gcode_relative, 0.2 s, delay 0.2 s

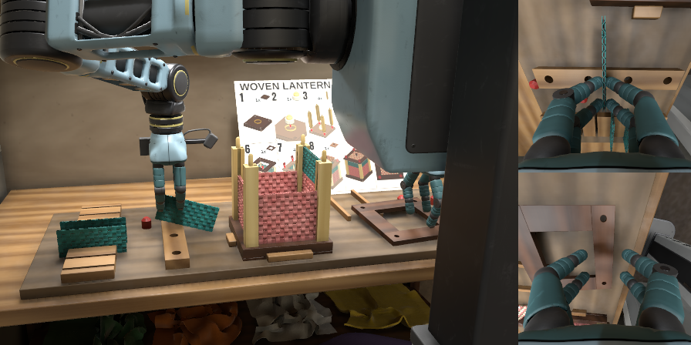R 350 -113 69, 2 0 -100, -98 -19 -2, 46, tips 19 -31 131, 19 31 131, -19 31 131, -19 -31 131. L 430 362 86, 0 0 -100, -100 -7 0, 1, tips 18 8 132, 19 -9 132, -19 -9 132, -19 9 132. Base. Camera -502 333 414, 95 -14 -28, -15 -99 0

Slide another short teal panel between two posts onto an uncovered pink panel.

T2 G91 G1 X0.0 Y0.0 Z0.0 A0.0 B0.0 C0.0 S0.0
T2 M100 (thumb) 0.0 -3.1 -1.6
T2 M100 (index) 0.0 4.5 -3.6
T2 M100 (middle) 0.0 4.6 -3.6
T2 M100 (ring) 0.0 -4.1 -3.6
